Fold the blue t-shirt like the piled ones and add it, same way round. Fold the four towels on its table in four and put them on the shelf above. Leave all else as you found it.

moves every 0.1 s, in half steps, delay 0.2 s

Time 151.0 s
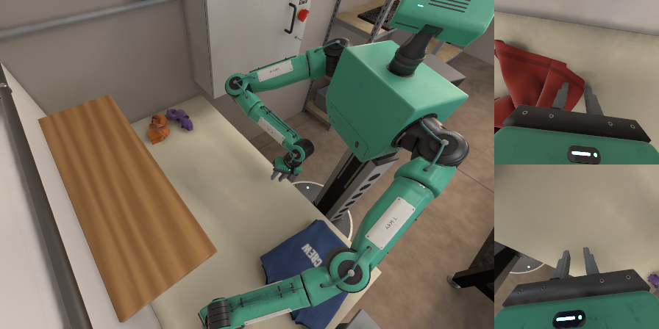C554 R542714389469595501405469502027e500648458 L481745251478596484442501581032e576658286

L502502503501500502492
L504504502
hold
L504504502500500500503
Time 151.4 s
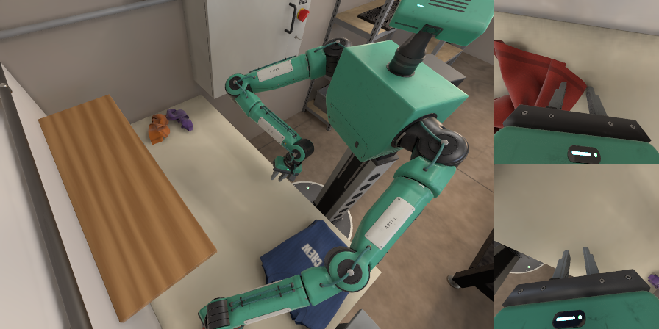C554 R542714389469595501405469502027e500648458 L480745251478596484442501581033e576658286

L504502502500500500495
hold
L506504501
hold
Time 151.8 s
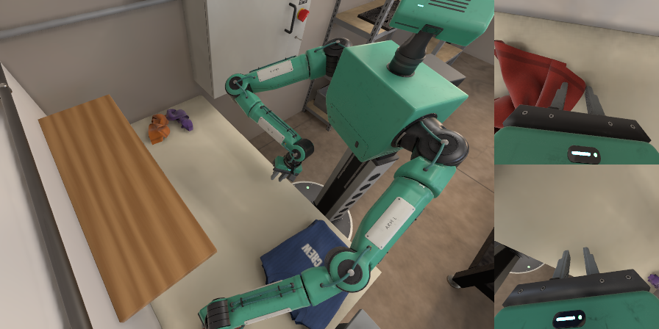C554 R542714390469595501405469502027e500648458 L480745251478596483442501581030e576658286

L505504504500500500494
L504504502
hold
L505504504
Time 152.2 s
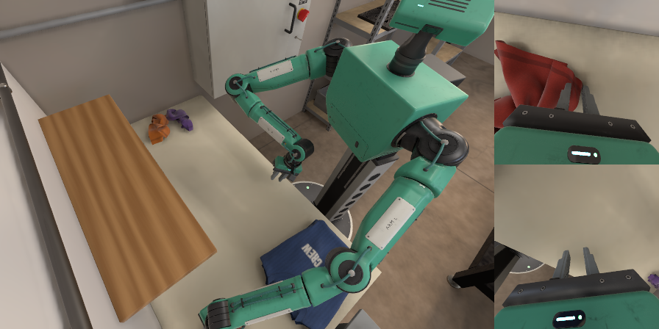C554 R542714389469595501405469502027e500648458 L481745250478596483442501581022e576658286

L505502504502500499494
L506504501
hold
hold
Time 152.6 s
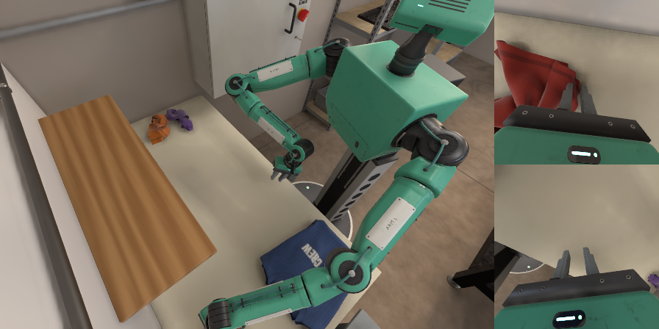C554 R542714389469595501405469502027e500648458 L481745250478596483442501581016e576658286

L504502502500500500494
hold
L504504502
hold
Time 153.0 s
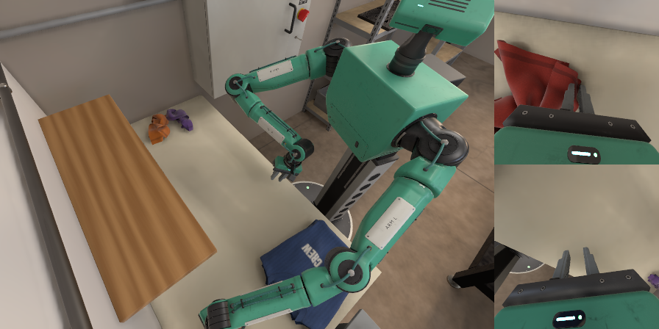C554 R542714389469595501405469502027e500648458 L481745250479596484442501581010e576658286

L504502502501500502497
L506504501
L506504501500500500500
hold
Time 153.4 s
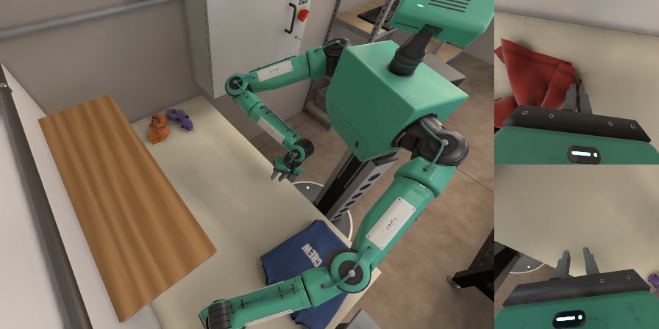C554 R542714389469595501405469502027e500648458 L481745250478596484442500581005e576658286

L506504501
hold
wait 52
R488496514494498495500 L500484524493502507500
R474492526487496489500 L494464549487504517500
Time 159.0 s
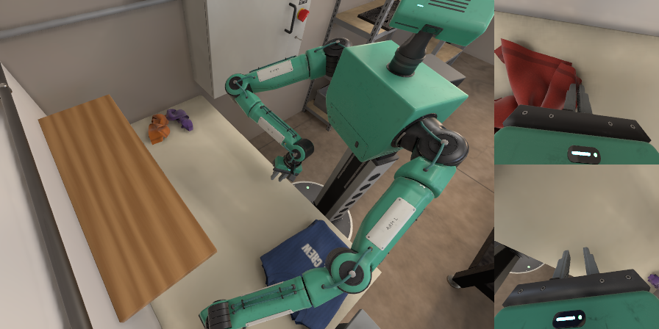C554 R542714390469595501405469502027e500648458 L481745250478596484442500581005e576658286

R472488533485494489500 L491454566485506521500
R473488532485494489500 L489458570487506519495
R474490529487494492500 L485468572492508516500
R473490524488494494500 L483476572495508511500
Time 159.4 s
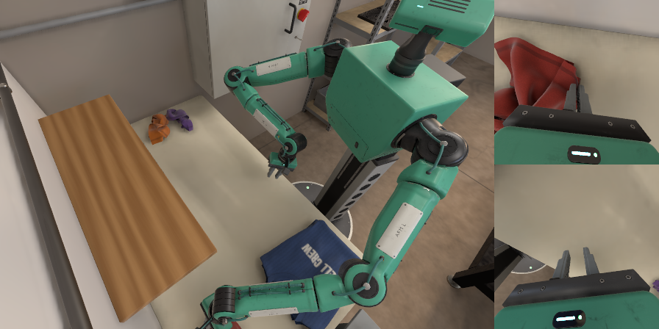C554 R537712394476597492403476501027e498644476 L479738260467591477444501583004e587658277

R475490520488492494500 L481480576497510507500
R477490519488492494500 L479482577497510507500e484500512
R478490521488494497500 L481484576497510507500
R480490520488494497500 L482484574497510507500
